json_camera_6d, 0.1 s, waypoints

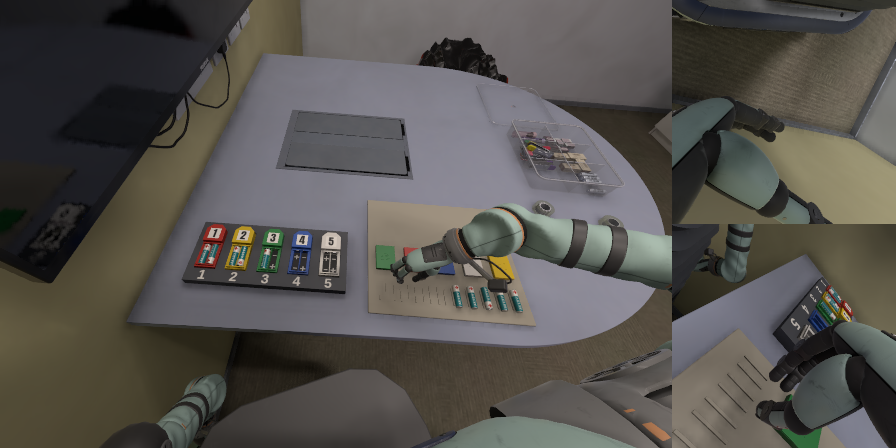R 153 114 558, -12 57 81, -99 -6 -10, 19, tips 12 24 104, 18 55 105, 3 56 105. L -342 598 608, -35 78 -52, -16 -59 -79, 81, tips 13 10 103, 18 -89 104, 3 -90 105. Base. Head -17 46. Camera 1327, 5 -58 -81
{"right": {"position": [0.153, 0.114, 0.558], "rotation": [0.006, 0.819, -0.574, -0.993, -0.062, -0.098], "gripper": 0.019, "thumb": [0.012, 0.024, 0.104], "index": [0.018, 0.055, 0.105], "middle": [0.003, 0.056, 0.105]}, "left": {"position": [-0.342, 0.598, 0.608], "rotation": [0.924, 0.194, -0.330, -0.157, -0.592, -0.790], "gripper": 0.081, "thumb": [0.013, 0.010, 0.103], "index": [0.018, -0.089, 0.104], "middle": [0.003, -0.090, 0.105]}, "base": [0.000, 0.000, 0.000], "head": [-0.300, 0.799]}

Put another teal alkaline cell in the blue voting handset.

{"right": {"position": [0.248, 0.131, 0.556], "rotation": [0.002, 0.818, -0.576, -0.994, -0.062, -0.091], "gripper": 0.019, "thumb": [0.012, 0.024, 0.104], "index": [0.018, 0.056, 0.106], "middle": [0.003, 0.056, 0.106]}, "left": {"position": [-0.342, 0.598, 0.608], "rotation": [0.922, 0.192, -0.335, -0.164, -0.590, -0.790], "gripper": 0.081, "thumb": [0.013, 0.010, 0.103], "index": [0.018, -0.089, 0.104], "middle": [0.003, -0.090, 0.105]}, "base": [0.000, 0.000, 0.000], "head": [-0.296, 0.797]}
